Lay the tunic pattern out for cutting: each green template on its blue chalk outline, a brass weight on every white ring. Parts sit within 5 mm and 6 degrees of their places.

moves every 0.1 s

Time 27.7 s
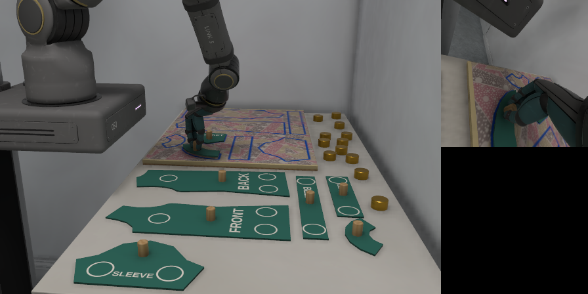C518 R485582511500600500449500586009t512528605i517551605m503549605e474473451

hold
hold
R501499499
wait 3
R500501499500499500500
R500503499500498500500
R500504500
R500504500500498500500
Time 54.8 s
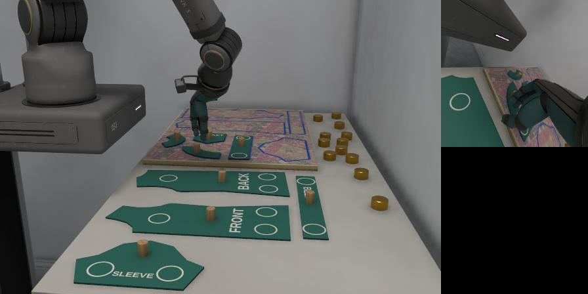C518 R488568486500600501469499595024t512521604i518558605m503557605e456460442

R526499431499524500500
R526499431500524500500
R526500430500524500500
R525500430500525500500
R525501430499525500500
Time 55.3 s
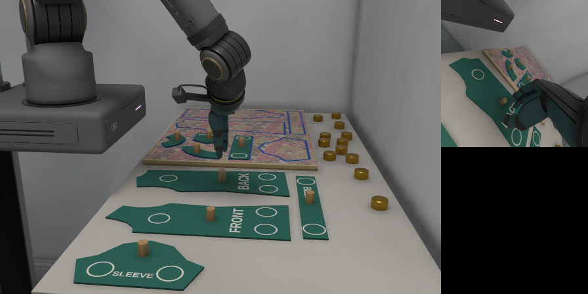C518 R499568456500600501506499600024t512521604i518558605m503557605e450462433

R525501431500525500500
R526502431500524500500
R526503431500524500500
R526503431499524500500
R526504431499525500500
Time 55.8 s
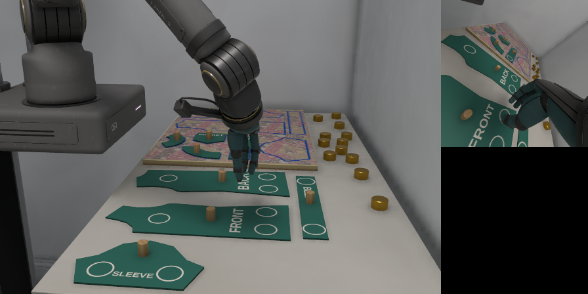C518 R510569429500600501538500592024t512521604i518558605m503557605e449469426

R525504431499525500500
R525505431499525499500
R525505434499524499500
R523505438499522499500
R519505449499518500500
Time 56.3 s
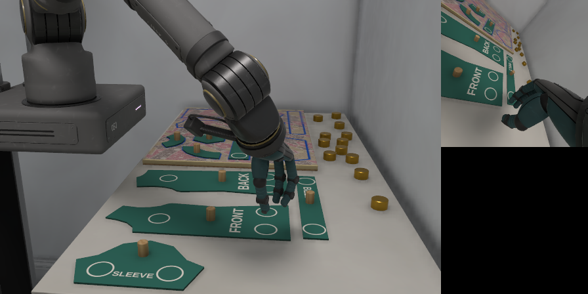C518 R519571402500600500566500575024t512521604i518558605m503557605e451480420

R514504464500513500500
R509502479
hold
hold
hold
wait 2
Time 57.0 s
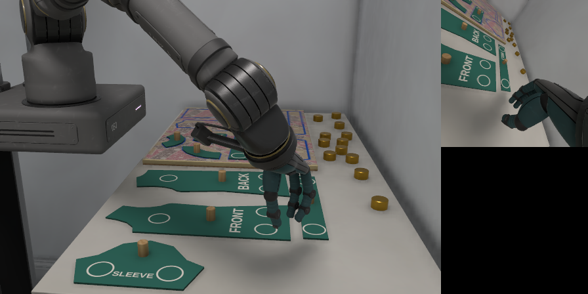C518 R522572395500600500572500569024t512521604i518558605m503557605e453486418

hold
R500500501
R500500501500501500500
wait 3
B500501500
B502507500
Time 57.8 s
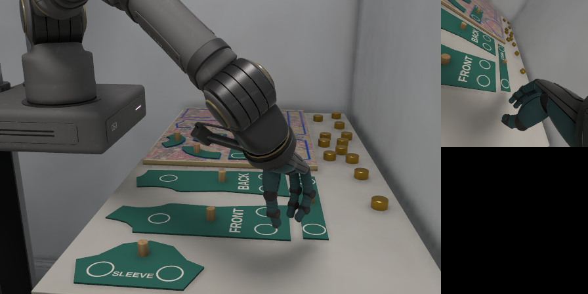C518 R522572395500600500573500569024t512521604i518558605m503557605e453486418

B505519500
B508534500
B511546500
R501499503 B514555500
B515560500
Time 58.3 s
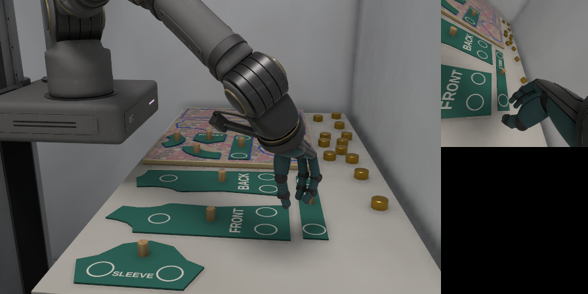C518 R527572410500600500573500569024t512521604i518558605m503557605e460486436

B515561500
B514558500
B513552500
B511543500
B508531500
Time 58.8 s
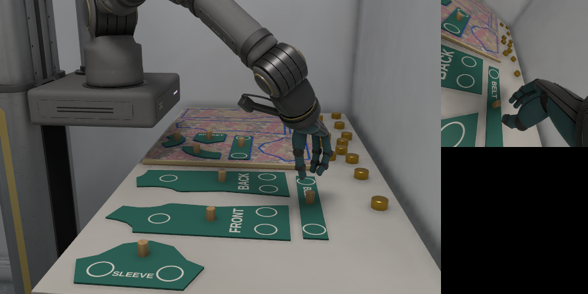C518 R539572441500600500573500569024t512521604i518558605m503557605e470486464

B504517499
hold
hold
hold
hold
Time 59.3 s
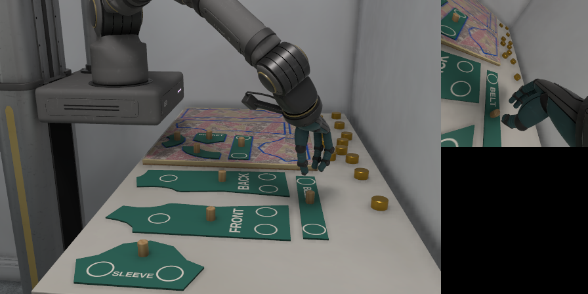C518 R540572445500600500573500568024t512521604i518558605m503557605e471486468

hold
R501504502
R501509504500499500500
R501514505
R501517503
